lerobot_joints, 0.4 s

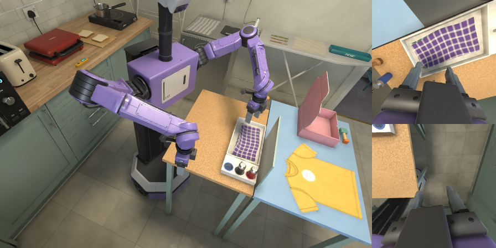R joints 160 42 20 117 -29 -78 28, 439 -271 182, 0 0 -100, 50 -87 0, 62. L joints 132 51 47 111 -48 -83 62, 492 233 141, 9 -2 -100, -18 -98 0, 62. Torso joints 746. Base. Camera 702 -623 923, -41 53 -74, 73 68 8
{"right_j1.pos": 160.3, "right_j2.pos": 42.4, "right_j3.pos": 19.7, "right_j4.pos": 117.0, "right_j5.pos": -28.9, "right_j6.pos": -77.8, "right_j7.pos": 27.5, "right_grip.pos": 66, "left_j1.pos": 132.1, "left_j2.pos": 50.6, "left_j3.pos": 46.6, "left_j4.pos": 110.7, "left_j5.pos": -48.1, "left_j6.pos": -82.5, "left_j7.pos": 61.7, "left_grip.pos": 66, "t1.pos": 746.4, "forward.pos": 0.0, "left.pos": 0.0, "turn_left.pos": 0.0}

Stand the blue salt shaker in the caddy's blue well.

{"right_j1.pos": 160.3, "right_j2.pos": 42.3, "right_j3.pos": 19.7, "right_j4.pos": 117.1, "right_j5.pos": -29.0, "right_j6.pos": -77.8, "right_j7.pos": 27.6, "right_grip.pos": 66, "left_j1.pos": 141.2, "left_j2.pos": 74.6, "left_j3.pos": 38.8, "left_j4.pos": 117.9, "left_j5.pos": -51.5, "left_j6.pos": -97.3, "left_j7.pos": 56.7, "left_grip.pos": 66, "t1.pos": 746.4, "forward.pos": 0.0, "left.pos": 0.0, "turn_left.pos": 0.0}
